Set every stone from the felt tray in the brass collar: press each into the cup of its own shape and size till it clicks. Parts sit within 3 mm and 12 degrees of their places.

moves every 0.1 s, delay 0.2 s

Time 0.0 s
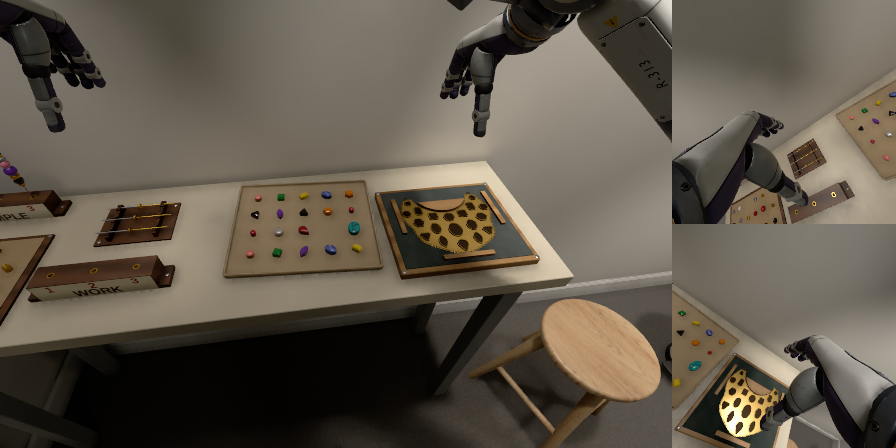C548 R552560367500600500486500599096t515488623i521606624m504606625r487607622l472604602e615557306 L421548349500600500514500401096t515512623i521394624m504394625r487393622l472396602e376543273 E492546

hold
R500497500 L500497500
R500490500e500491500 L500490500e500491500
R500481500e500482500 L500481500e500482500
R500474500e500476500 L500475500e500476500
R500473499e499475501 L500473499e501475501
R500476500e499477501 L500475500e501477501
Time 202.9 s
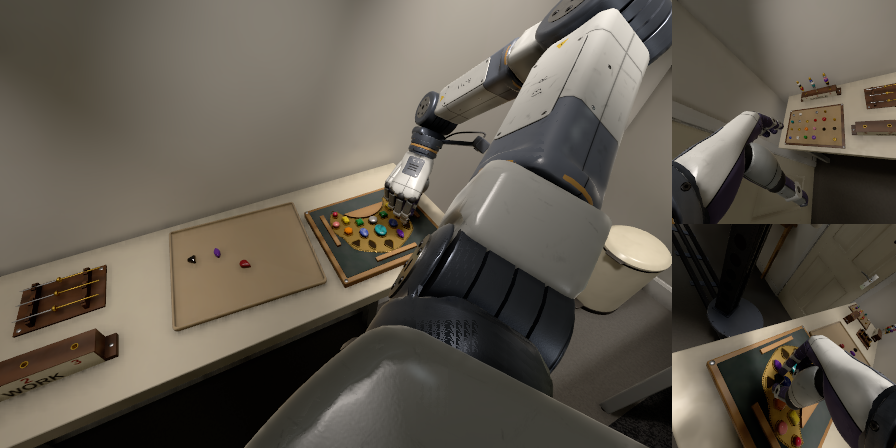C547 R544629380500600500444500417005t515532624i515560626m507543572r490540563l478539557e574527347 L359548240500600500586500449096t515512623i521394624m504394625r487393622l472396602e390543157 E441546

hold
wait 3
R500503500500501500500
R500506501500503500500
R500508501
R500507500
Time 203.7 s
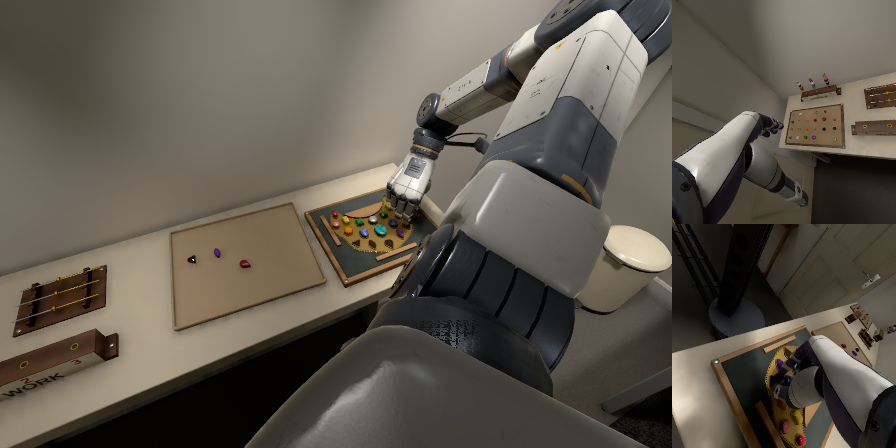C547 R545629380500600500444500417005t515532624i515560626m507543572r490540563l478539557e574527347 L359548240500600500586500449096t515512623i521394624m504394625r487393622l472396602e390543158 E441546

R501506500
R501505500
R500503500
hold
hold
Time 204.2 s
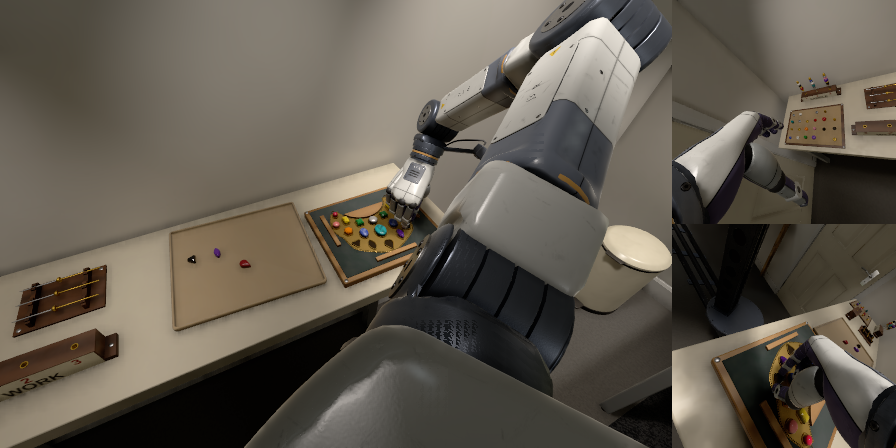C547 R545633380500600500442500418005t515532624i515560626m507543572r490540563l478539557e574529348 L359548240500600500586500449096t515512623i521394624m504394625r487393622l472396602e390543158 E441546

Rt500501500i500499500
R500500500t500501500i500501500
R500499500t500498500i500502500
R500498500t500496500i500504500
R500494500t500497500
R500490500t500499500i499504500m500500501r500500501l500500501
R500491501t500501500i499502499m500500502r500500502
R500495501l500500502
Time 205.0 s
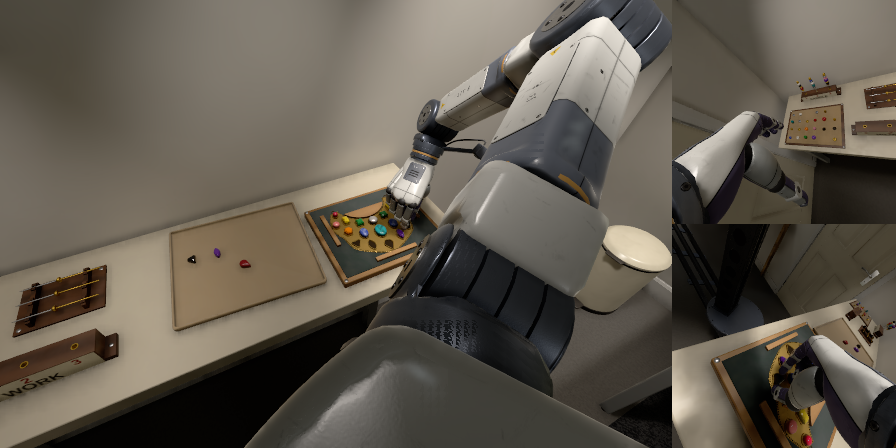C547 R545632380500600500442500418010t515528624i516563626m507543572r490540563l478539557e574529348 L359548240500600500586500449096t515512623i521394624m504394625r487393622l472396602e390543157 E441546

R500498501
Rr500500501
Rm499500501
hold
Ri500499500
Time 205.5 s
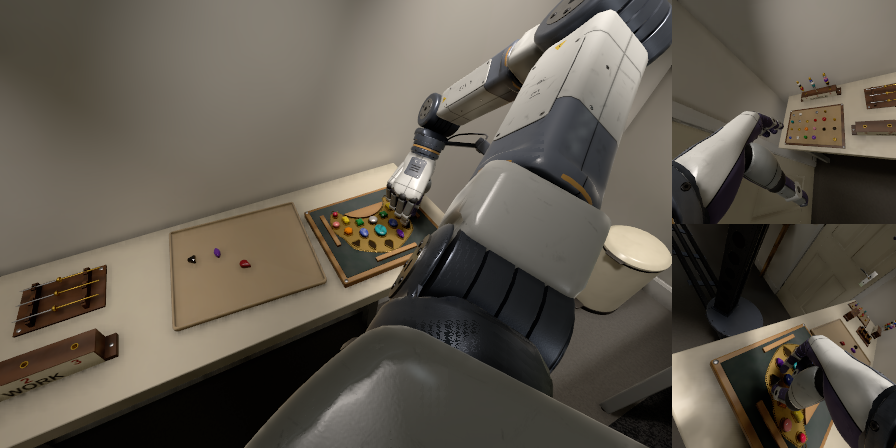C547 R545629380500600500442500418010t515529624i515565625m506543574r490540566l478539560e574527347 L359548240500600500586500449096t515512623i521394624m504394625r487393622l472396602e390543157 E441546

Rt500505500i501496500
hold
Ri500496500
Rt500504500i500496500
Rt500504500i500496500
Ri500496500
Rt499504500i500496500
